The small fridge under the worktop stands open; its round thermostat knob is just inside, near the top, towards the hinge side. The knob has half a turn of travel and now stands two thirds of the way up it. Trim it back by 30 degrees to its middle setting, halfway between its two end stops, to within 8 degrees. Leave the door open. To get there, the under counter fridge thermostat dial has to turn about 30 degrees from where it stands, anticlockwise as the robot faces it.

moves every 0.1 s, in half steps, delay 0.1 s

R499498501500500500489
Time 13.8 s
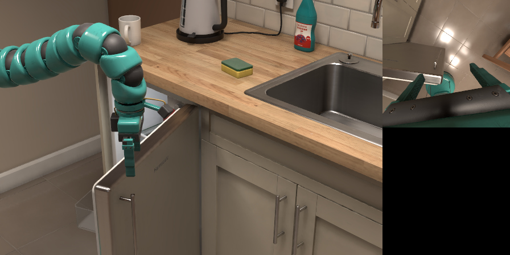C527 R463687577500600500497500400110e417630606

R508496515497498497500
R522494533491496492478
R537492557485494487500
R548490575481492483486
R555488586478490480500
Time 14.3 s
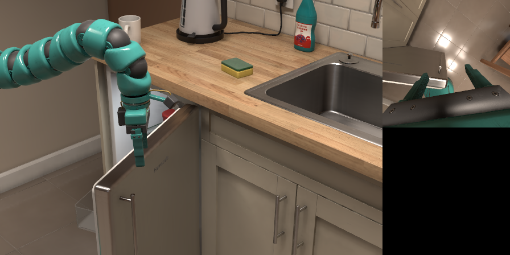C527 R471686588509599491500491400077e417633617

R555490592475488477489
R550490595476486476500
R544490595476486476489
R540490597476484476500
R536492601476482476500e467524594
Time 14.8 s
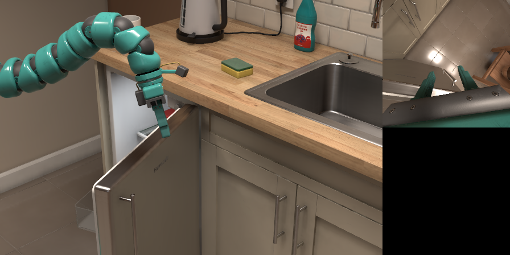C527 R484683612530591473508469405055e414645640

R529492603477480477500
R518494607477478477500
R512498604479476479500
R505500606480476480500
R495504605485474481500
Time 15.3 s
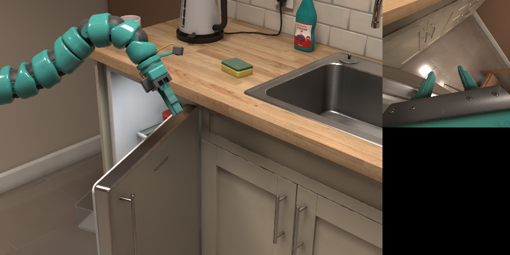C527 R489682640553577465518449416055e405657659

R485508607488474484500
R479510605492472485500e465556525
R472516604497472489500
R465516603501472490500
R459524600507474493500
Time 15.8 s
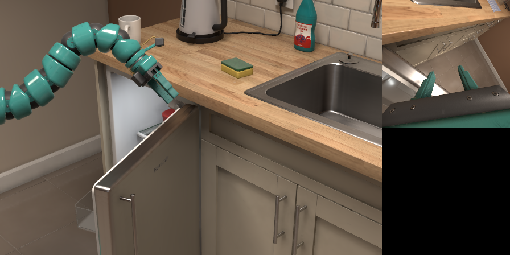C527 R483686668570568476531441425055e396672664

R458530599512472495500
R455534596518472497500e491542471
R452540591523474499500e491538462
R454538585528478501500e498542463
R459542579533480502500e504546469
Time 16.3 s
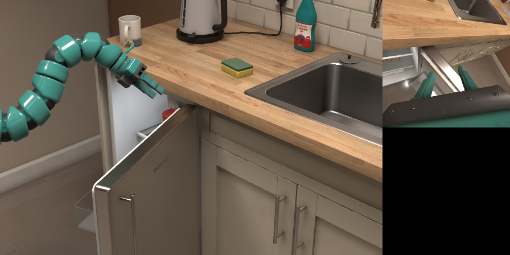C527 R471695693575566505547452425055e393684657

R466538571536482502500
R471540565536482502500
R477536559536484502500
R482536556536488502500
R488534553537490501500
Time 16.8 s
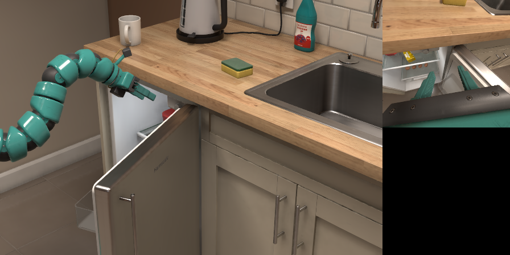C527 R464705711571561535558477422055e392698651

R493536547540490500500
R497536546540492500500
R501534544540494500500
R507534541538494499500
R514536539538496499500
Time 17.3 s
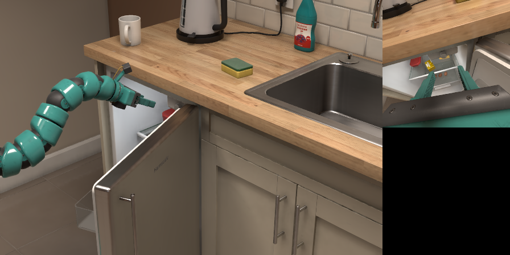C527 R463715723567546558564505423055e389713649

R518534537538496499500
R519530533537498501500
R520528529533500499500
R518522522525500498500
R516516515520500499500
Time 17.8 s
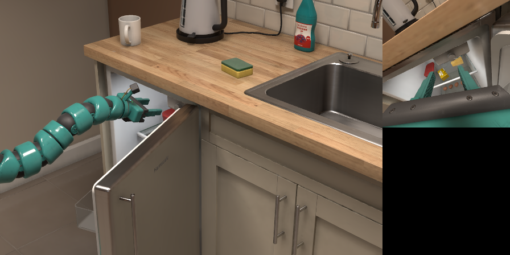C527 R468723732565527570565527429055e387723651

R512506508513502498500
R507502501
hold
hold
R500496500500500500500
hold
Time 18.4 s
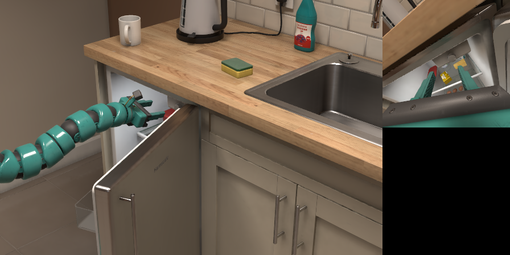C527 R469724733566523571565531430055e387724652

R501500501
R513506506
R528512514500500500494
R541514520
R544518523500500500489
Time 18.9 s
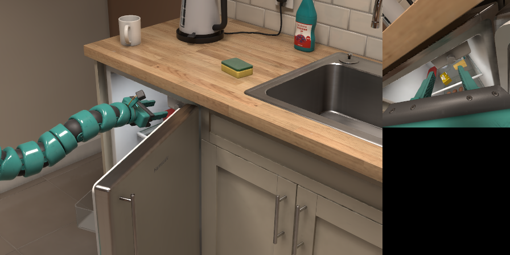C527 R474726735566523572565531430055e390722655

R543512524
R540512525
R534506525
R524506521
R518498516
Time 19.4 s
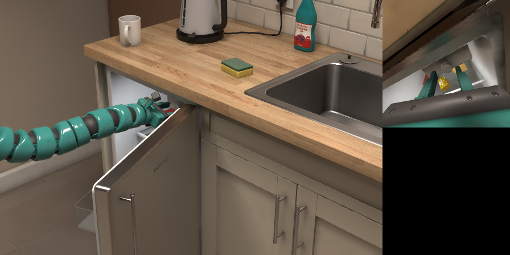C527 R484729742566522572565531431044e397715664

R510502509
hold
hold
hold
R499498501500500500460
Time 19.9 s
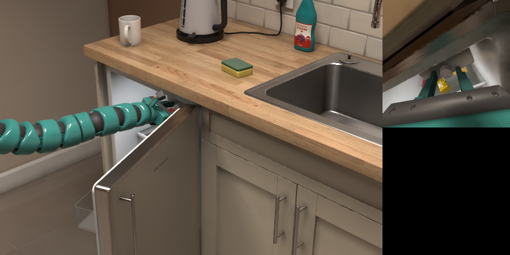C527 R487729743566523572565531430044e399713665

R499498501500500500460
R497498500500500500460
hold
R496498502500500500472
hold
hold
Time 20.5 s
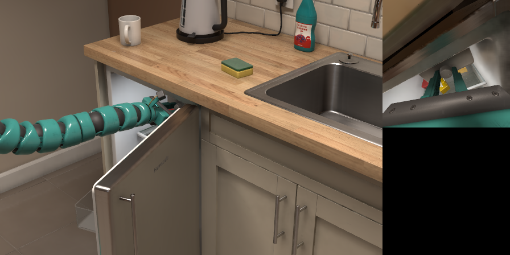C527 R487729743566523572565531430028e399713665

hold
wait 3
R497500500494500495500
R497500500488500489500
R497500500481500483500
R497500500476500479500
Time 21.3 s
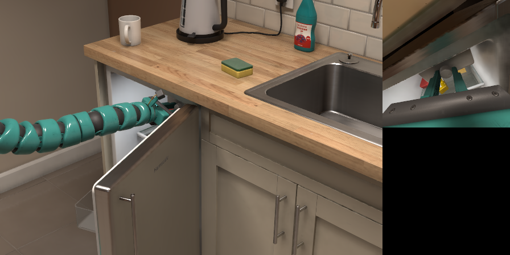C527 R487729743567523570566523429028e398713666

R497500500475500477500
R497500500475500477500
R497500500473500476500
R497500500475500477500
R497500500479500481500
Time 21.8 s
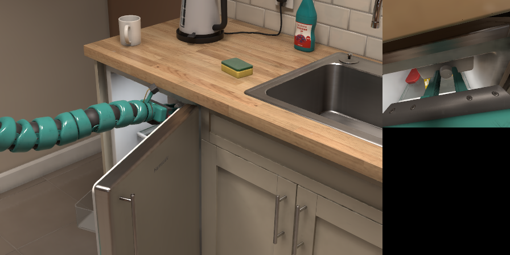C527 R487729743572524565568492427028e395712669

R497500500484500485500
R497500500490500491500
hold
hold
R497500500500500500521
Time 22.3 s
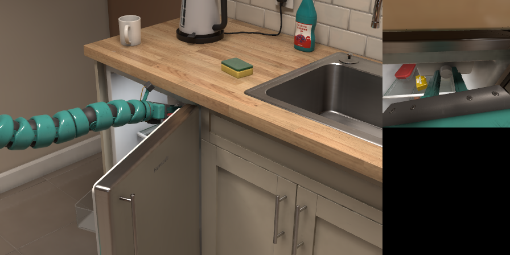C527 R487729743575524562566479428028e394712671

hold
hold
hold
R497496497
R491498489
R479498479500500500522
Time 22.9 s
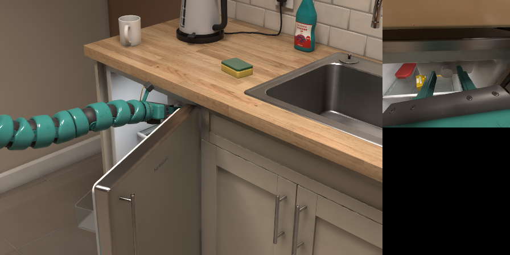C527 R486729743575524562567479428049e393713670

R463500467
R448492459501500499523e463524443
R438490453e464520426
R434480454501500499518
R429482456
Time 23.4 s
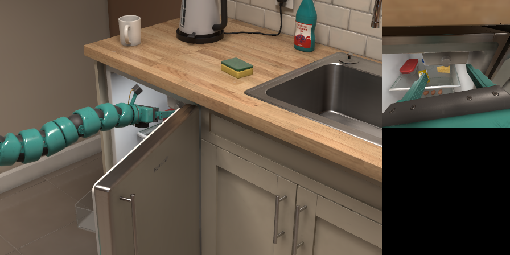C527 R474728733575524562566479428103e385719653

R425482458
R433484464
R450488472
R472494486
hold
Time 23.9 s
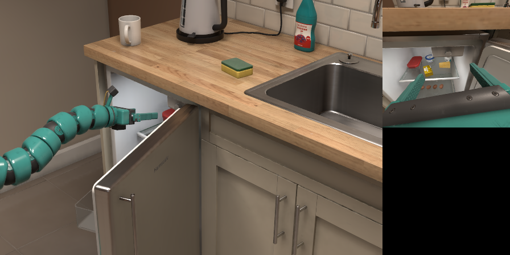C527 R458725723575524562566479428110e382721637

R499496501
hold
R497498500
hold
hold
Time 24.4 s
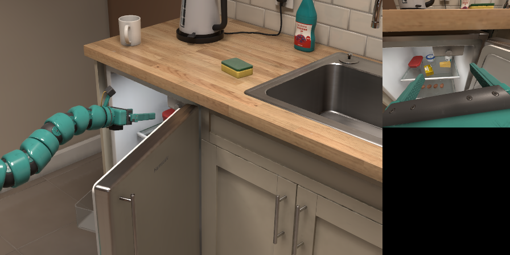C527 R458725723574524562567479428110e382721636

hold
hold
hold
hold
hold
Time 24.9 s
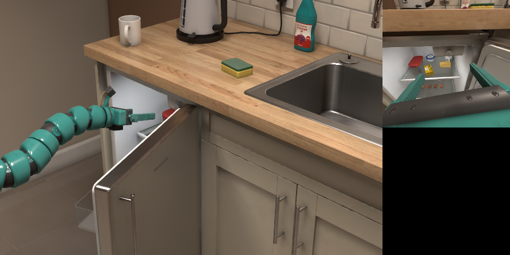C527 R458725723574524562567479428110e382721636

done
